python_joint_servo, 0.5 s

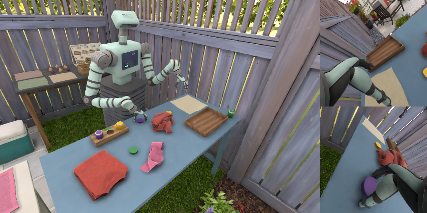R joints -7 25 -17 120 55 -76 -2, 326 -174 14, 1 0 -100, 71 71 1, 70, tips 13 -2 105, 18 81 105, 3 80 106. L joints 28 -8 7 120 38 -131 44, 476 188 207, 0 0 -100, -100 0 0, 81, tips 13 10 103, 18 -89 104, 3 -90 105. Torso joints 288. Base. Camera 986 -942 775, -45 72 -53, 83 55 4
right.servo_j([-0.127, 0.433, -0.293, 2.089, 0.963, -1.334, -0.027])
right.gripper.move(0.070)
right.move_thumb(0.013, -0.002, 0.105)
right.move_index(0.018, 0.081, 0.105)
right.move_middle(0.003, 0.080, 0.106)
left.servo_j([0.488, -0.142, 0.115, 2.102, 0.656, -2.294, 0.768])
left.gripper.move(0.081)
left.move_thumb(0.013, 0.010, 0.103)
left.move_index(0.018, -0.089, 0.104)
left.move_middle(0.003, -0.090, 0.105)
torso.move(0.288)
base.move(0.000, 0.000, 0.000)

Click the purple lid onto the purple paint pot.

right.servo_j([-0.128, 0.432, -0.294, 2.089, 0.962, -1.334, -0.027])
right.gripper.move(0.055)
right.move_thumb(0.013, 0.005, 0.105)
right.move_index(0.018, 0.071, 0.105)
right.move_middle(0.003, 0.072, 0.106)
